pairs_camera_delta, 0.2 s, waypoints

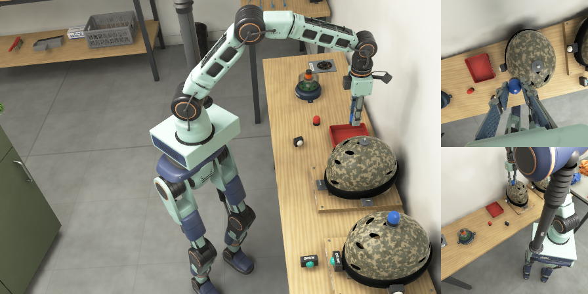R 465 -105 1498, 11 72 68, -2 69 -73, 30. Base. Camera 1290, -12 -72 -68

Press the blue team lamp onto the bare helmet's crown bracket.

position x=+15 y=+14 z=-47 rotation rx=-0.2 ry=+0.1 rz=-0.1 grip=-30 | base forward=+0 left=+0 turn_left=+0.0
